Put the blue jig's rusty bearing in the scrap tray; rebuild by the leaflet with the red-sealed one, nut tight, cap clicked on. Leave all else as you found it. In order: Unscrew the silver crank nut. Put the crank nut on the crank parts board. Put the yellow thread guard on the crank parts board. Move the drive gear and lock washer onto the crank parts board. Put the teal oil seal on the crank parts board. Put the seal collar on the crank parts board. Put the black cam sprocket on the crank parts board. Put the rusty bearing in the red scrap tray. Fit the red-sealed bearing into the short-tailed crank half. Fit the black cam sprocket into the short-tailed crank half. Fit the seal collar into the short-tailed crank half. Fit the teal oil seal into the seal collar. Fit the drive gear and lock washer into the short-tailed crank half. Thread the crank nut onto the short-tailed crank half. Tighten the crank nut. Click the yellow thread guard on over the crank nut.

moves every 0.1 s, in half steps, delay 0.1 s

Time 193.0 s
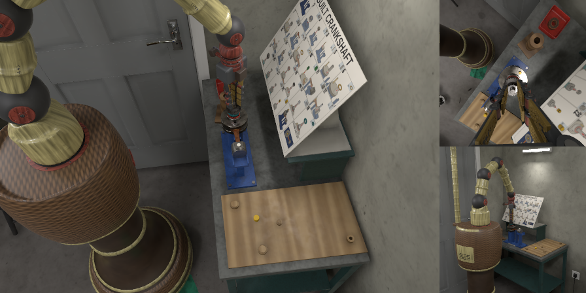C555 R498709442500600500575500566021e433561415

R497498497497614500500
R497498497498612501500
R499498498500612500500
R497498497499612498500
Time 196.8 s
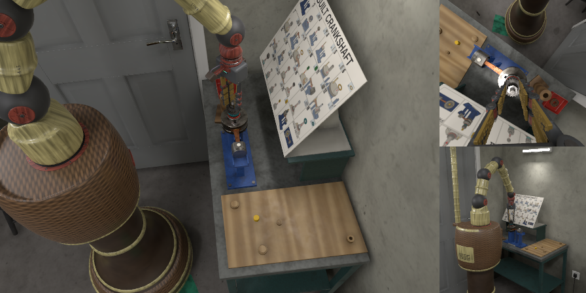C555 R498709442499600500424500565031e434561415

R499496498503388500500
R497496497501388502500
R497496497500388500500
R499498498502388499500
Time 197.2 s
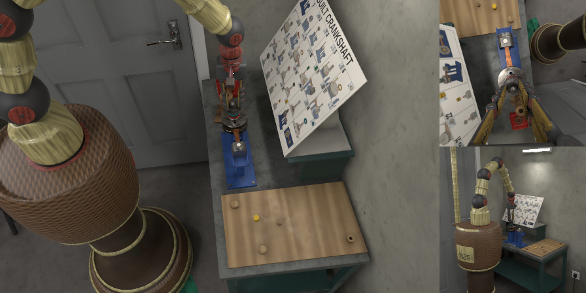C555 R498709442499600500402499480031e433561415

R499498498503388500500
R499496498501388502500
R500496497500412500500
R500496497502456499500
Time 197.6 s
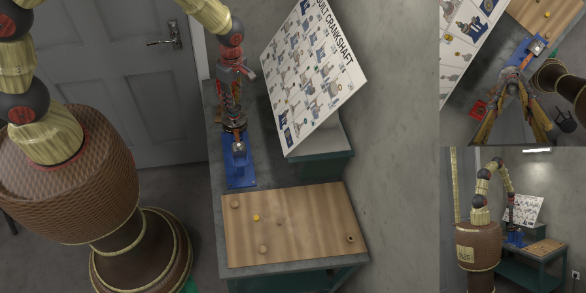C555 R498709442499600500438500422031e433561415

R497498497502488499500
R497496497
hold
hold
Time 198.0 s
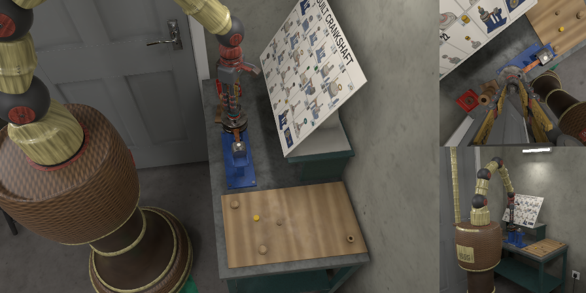C555 R498709442500600500455500411032e433561415

R499498498500500500486
hold
hold
hold
hold
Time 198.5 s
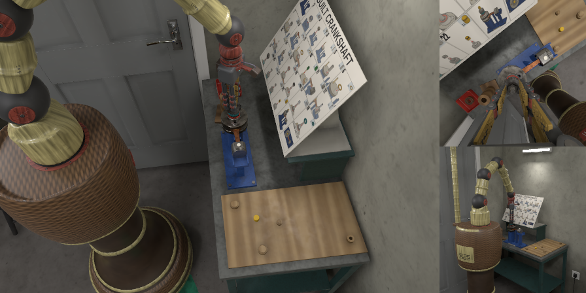C555 R498709443500600500455500411030e433561415

hold
hold
hold
R499496496500508500494
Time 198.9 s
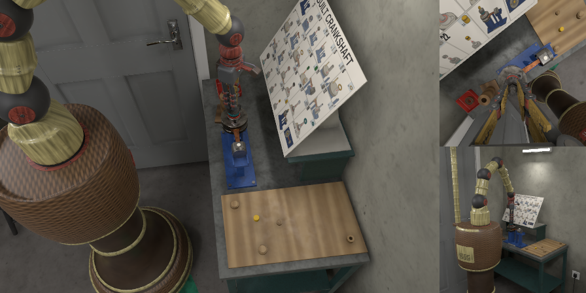C555 R498709443500600500455500411022e433561415

R499496496500546500500
R499496496500586500500
R497496497500606500500
R497496497497610500500
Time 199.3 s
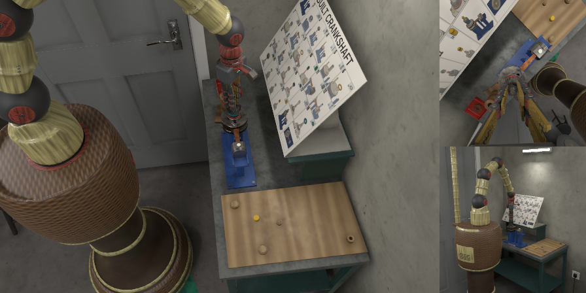C555 R498709443500600500430500429021e433561415

R499496496498612501500
R499496496498614501500
R499496496500612500500
R497496497499612498500
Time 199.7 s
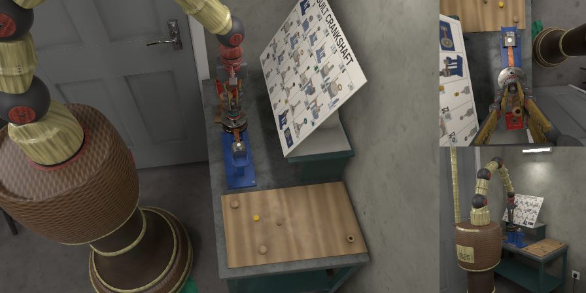C555 R498709443500600500400500501021e433561415

R497496497497612500500
R497496497498612501500
R499496496500612500500
R499496496500612500500
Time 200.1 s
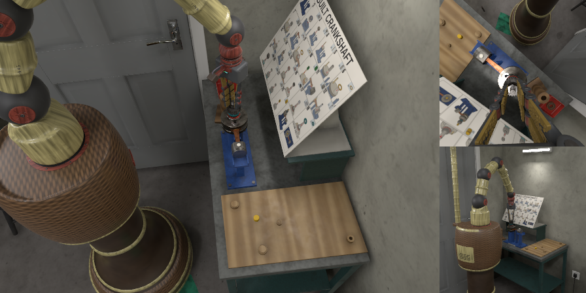C555 R498709443500600500431500573021e433561415

R497496497497612500500
R497496497497612500500
R497496497499612498500
R497496497500612500500
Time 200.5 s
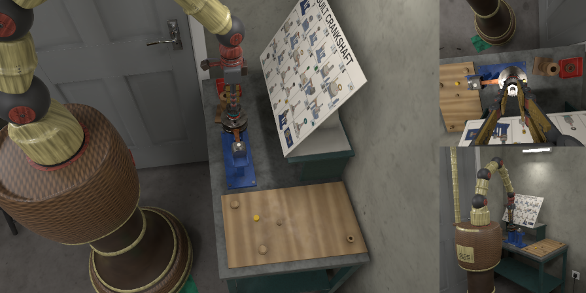C555 R498709443500600500515500599021e433561415

R497496497500612500500
R497496497498612501500
R497496497497614500500
R497496497497614500500
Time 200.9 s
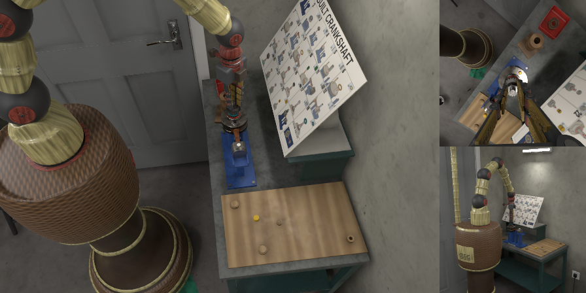C555 R498709442500600500582500558021e433561415

R497496497499612498500
R497496497500612500500
R499496498500612500500
R500496497498612501500
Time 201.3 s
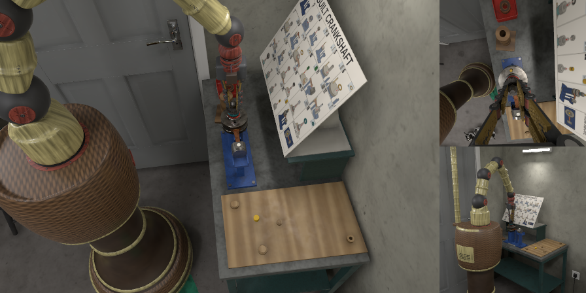C555 R498709442500600500600500491021e433561415

R499496498498612501500
R499496498499604498500
R497496497499568498500
hold
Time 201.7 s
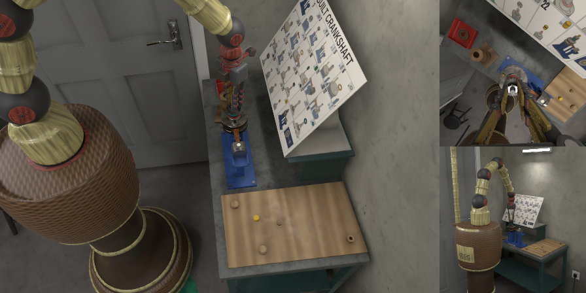C555 R498709442500600500564500423021e433561415

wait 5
R499494496
hold
hold
R499494496500500500510
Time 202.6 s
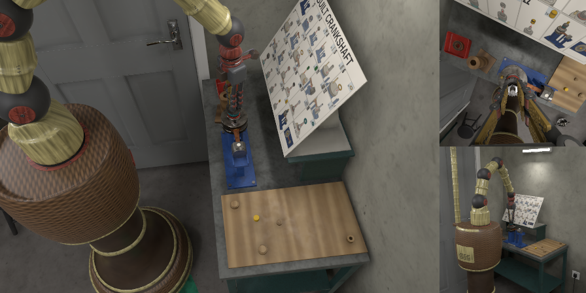C555 R498709442500600500555500416021e433561415

hold
hold
hold
hold
hold
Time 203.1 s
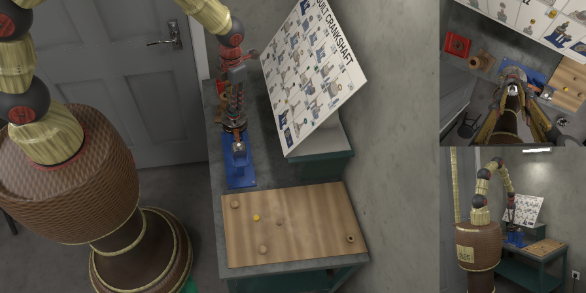C555 R498709442500600500555500416028e433561414

hold
hold
R499498498500476500500
R497498497500434500500
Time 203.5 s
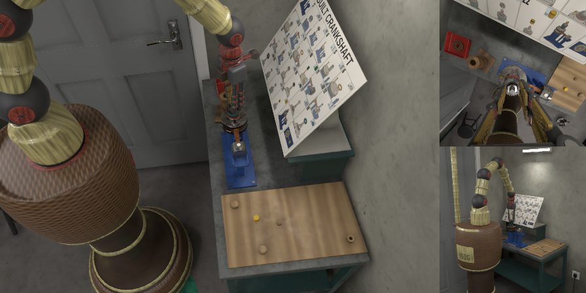C555 R498709442500600500556500417031e433561414

R497496497500402500500
R499496498503390500500
R499496498503388500500
R497498497500388500500
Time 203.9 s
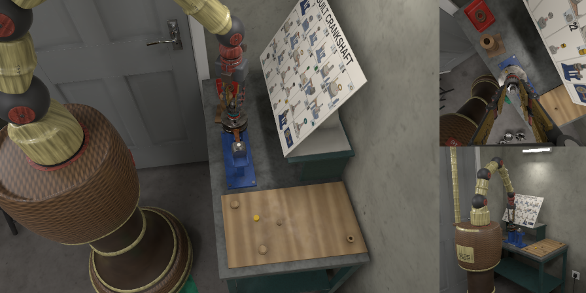C555 R498709442500600500598500481031e433561414

R497498497500388500500
R499496498501388502500
R500496497501388502500
R500496497503388500500
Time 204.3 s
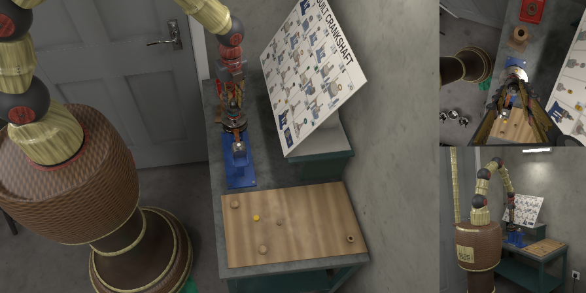C555 R498709442500600500587501549031e433561415

R497498497503388500500
R497496497500388500500
R497496497500388500500
R499496498501388502500
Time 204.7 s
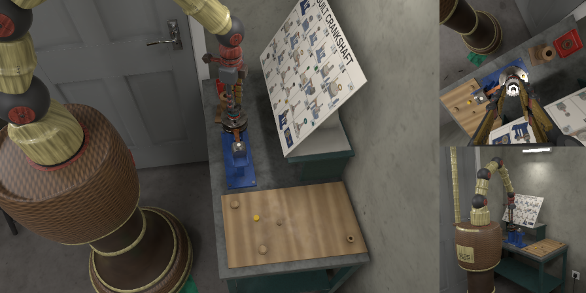C555 R498709442500600500525500597031e433561415

R500498497501388502500
R500498497502388499500
R497498497502388499500
R497496497501388502500
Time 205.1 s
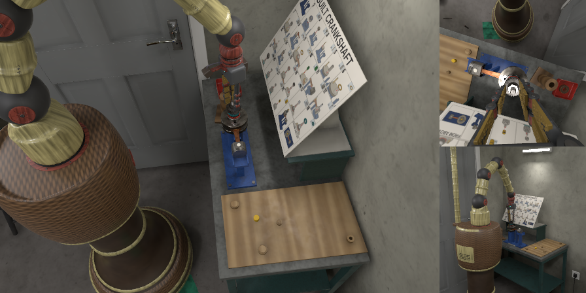C555 R498709442500600500447500585031e433561415

R497496497501388502500
R500496497503388500500
R499498498502388499500
R499496498500388500500
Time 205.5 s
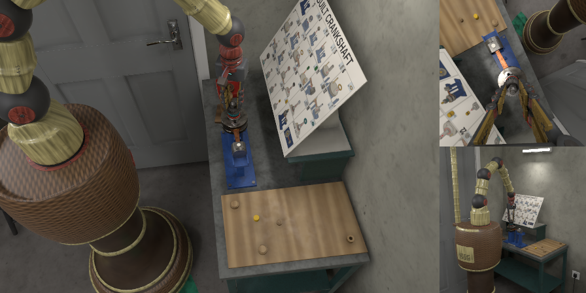C555 R498709442500600500402500521031e433561414

R497496497500388500500
R497496497501388502500
R497498497503388500500
R500498497503388500500
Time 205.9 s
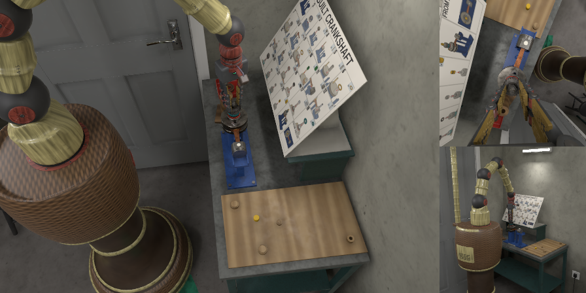C555 R498709442499600500423500436032e433561415

R500498497502412499500
R499496498500454500500
hold
hold
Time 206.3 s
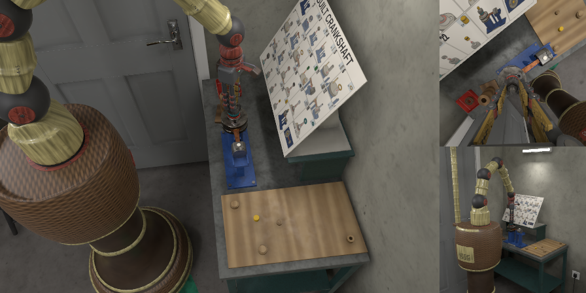C555 R498709442499600500455500411032e433561415

hold
R499498496500500500483
Re512498506
hold
R499496498
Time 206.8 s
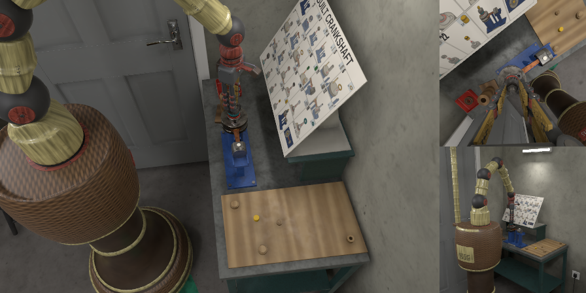C555 R498709442499600500455499411031e434561415

hold
hold
hold
hold
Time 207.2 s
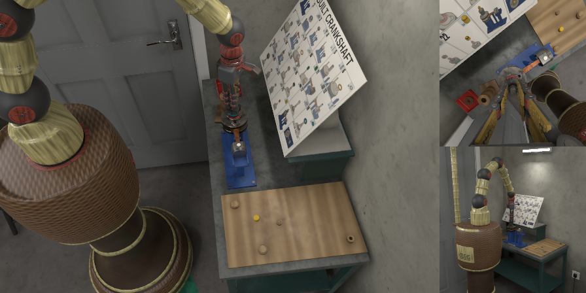C555 R498709442500600500455500411022e434561415

hold
R497496497500500500490
R497496497500524500500
R497496497500564500500
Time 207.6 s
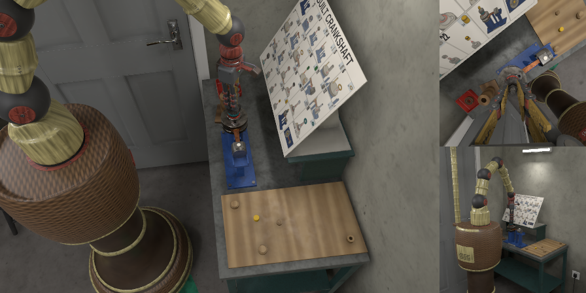C555 R498709442500600500450500413021e433561415

R497496497500594500500
R497496497499604498500
R499496496497604500500
R499496496498604501500
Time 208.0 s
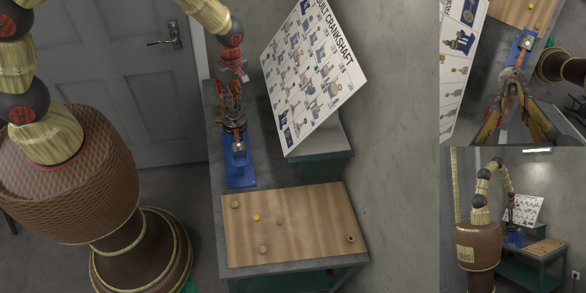C555 R498709442500600500406500467021e433561415

R499498496500606500500
R497496497499606498500
R497496497497606500500
R499498496498606501500
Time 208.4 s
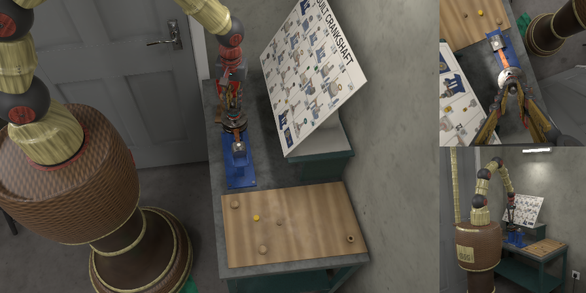C555 R498709442500600500405500532021e433561415

R499498496500606500500
R499498496499606498500
R499496496499604498500
R499496496497604500500
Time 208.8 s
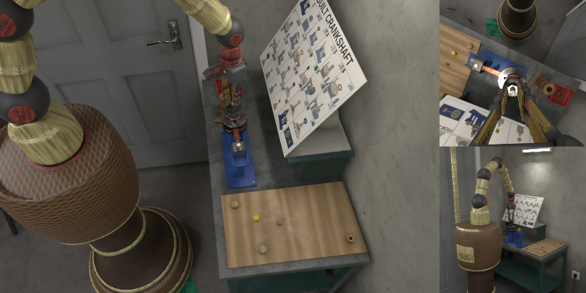C555 R498709442500600500461500592021e433561415

R499498496497606500500
R499498496497606500500
R499498496499606498500
R499498496499606498500
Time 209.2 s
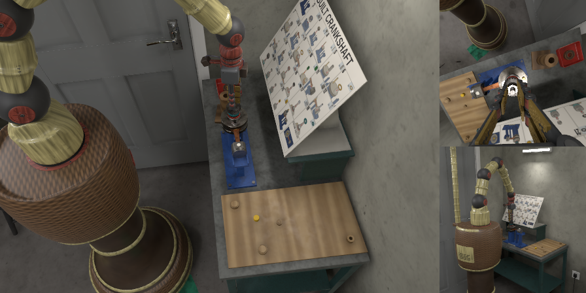C555 R498709443500600500526500596021e434561415

R499498496497606500500
R498498494497606500500
R498498494499606498500
R496498495500606500500
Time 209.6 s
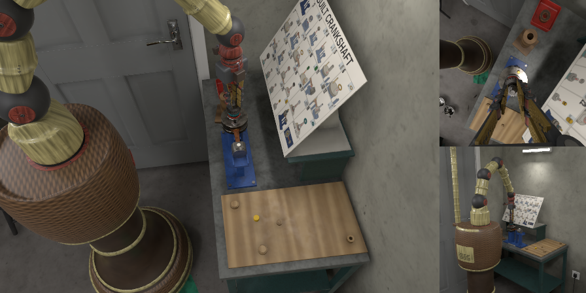C555 R498709443500600500590500544021e433561415

R496498495498596501500
R496498495498580501500
R496498495498566501500
R496498495498560501500
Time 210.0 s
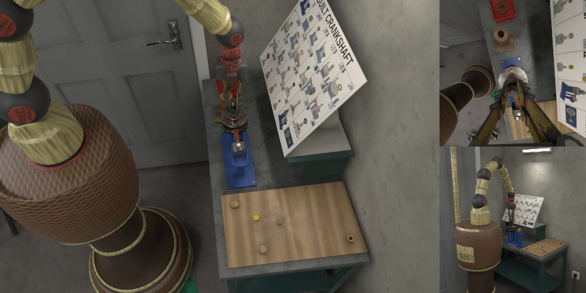C555 R498709442500600500599500487021e433561415

R496498495498560501500
R496498495500560500500
R496498495500560500500
R497498497498560501500
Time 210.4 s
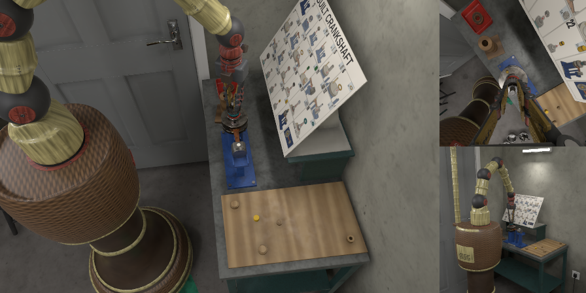C555 R498709442500600501586500448021e433561414

R499498496498562501500
R499498496498562501500
R499498496500550500500
hold
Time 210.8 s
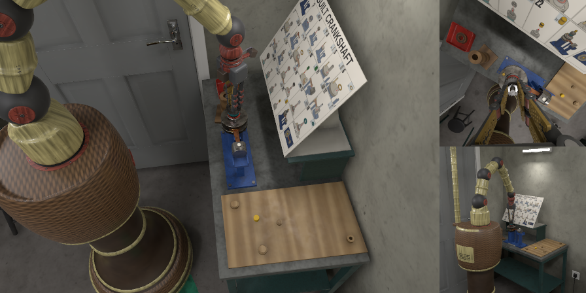C555 R498709442499600500562501421022e434561415

R499498496499508498500
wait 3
R499496496500500500510
hold
hold
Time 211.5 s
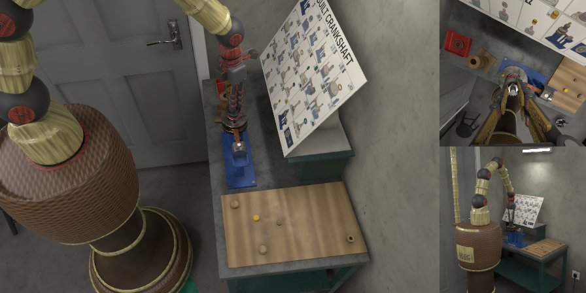C555 R498709442500600500556500417021e433561415

hold
hold
hold
hold
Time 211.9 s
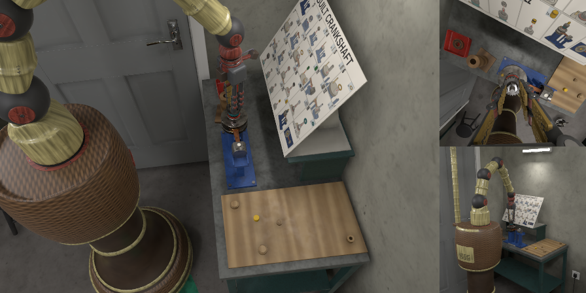C555 R498709442500600500556500417032e433561415

hold
R499498498500480500500
R499498498500442500500
R499496498500414500500
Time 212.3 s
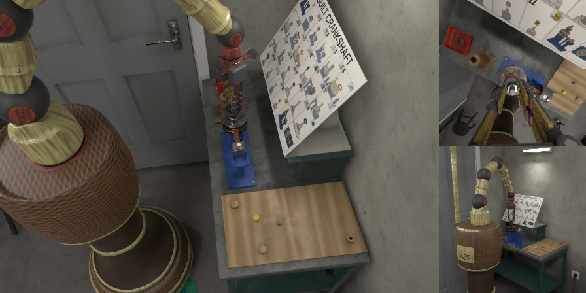C555 R498709442500600500564500423032e433561415

R500496497503404500500
R499496496503404500500
R499498496501404502500
R497496497500424500500
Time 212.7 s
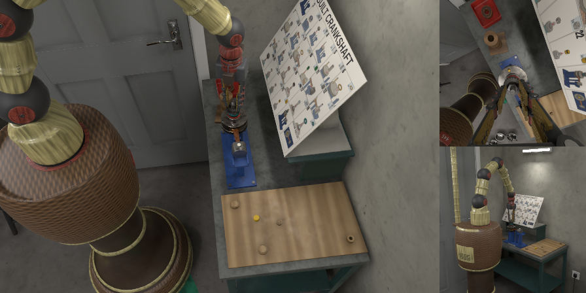C555 R498709442500600500599500490032e434561415

R499496498500460500500
hold
hold
R499498498502502499483
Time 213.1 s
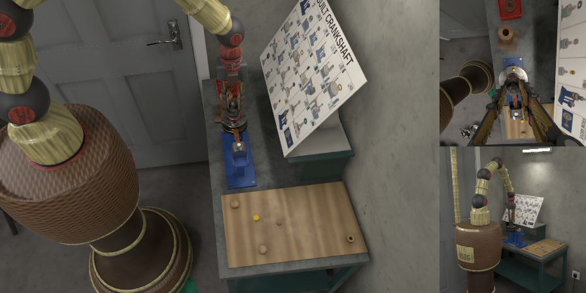C555 R498709442500600500600500508032e433561415

hold
R497496497500500500500
hold
hold
